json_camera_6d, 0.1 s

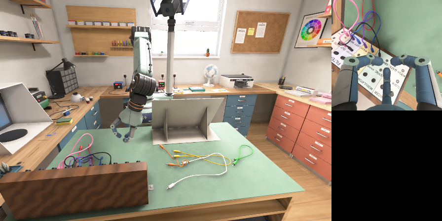R -184 122 642, -40 87 29, 92 36 16, 20, tips 0 -18 133, 15 9 132, -15 9 132. Base. Camera 1339, 1 -93 -38
{"arm": {"position": [-0.184, 0.122, 0.642], "rotation": [-0.037, -0.334, 0.942, 0.918, 0.362, 0.164], "gripper": 0.020, "thumb": [0.000, -0.018, 0.133], "index": [0.015, 0.009, 0.132], "middle": [-0.015, 0.009, 0.132]}, "base": [0.000, 0.000, 0.000]}

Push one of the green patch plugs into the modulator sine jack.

{"arm": {"position": [-0.168, 0.130, 0.653], "rotation": [-0.106, -0.372, 0.922, 0.908, 0.341, 0.243], "gripper": 0.020, "thumb": [0.000, -0.018, 0.133], "index": [0.016, 0.009, 0.132], "middle": [-0.016, 0.010, 0.132]}, "base": [0.000, 0.000, 0.000]}
